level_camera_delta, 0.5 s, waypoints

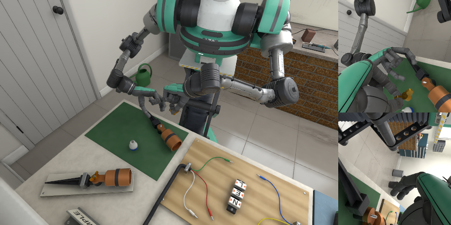R -47 567 545, 44 64 -63, 82 0 57, 56, tips 15 12 124, 23 82 125, 6 83 125, -10 40 66, -21 39 59. L 25 457 452, -30 94 -16, 44 -1 -90, 0, tips 15 -40 124, 16 -54 126, 6 -45 63, -10 -43 56, -22 -42 51. Base. Camera 1481, 2 72 69, 100 -3 0

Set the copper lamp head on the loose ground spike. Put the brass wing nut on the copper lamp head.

R492497511497502499493t499502500i500498500m500495500r500500501l500501500 L449600540526473479500t502488496i502513495m500500501r500500500l500500500 B500500500
